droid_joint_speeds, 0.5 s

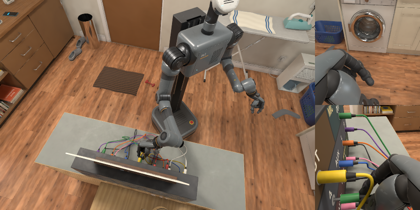R joints 1 10 23 103 -34 -107 137, 355 -588 105, 32 -46 -83, -91 -38 -14, 0, tips 16 38 124, 24 54 125, 6 44 67, -13 41 59. L joints -13 25 -26 126 -19 -80 115, 482 239 87, 48 -30 -83, -35 -93 14, 12, tips 17 -27 123, 25 -66 125, 6 -44 75, -13 -40 67. Torso joints 717. Base. Camera 594 -684 1076, -43 31 -85, 52 85 5

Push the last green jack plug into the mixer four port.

[0.06, 0.03, 0.01, -0.08, 0.02, 0.02, 0.00, 0.99, 0.001, 0.019, -0.010, -0.002, -0.021, -0.011, 0.000, 0.002, -0.003, 0.000, 0.002, -0.002, 0.01, 0.00, 0.00, -0.01, 0.00, -0.01, 0.00, 0.88, 0.000, 0.000, 0.000, 0.000, 0.000, 0.000, 0.000, 0.000, 0.000, 0.000, 0.000, 0.000, 0.000, 0.000, 0.000, -0.002]
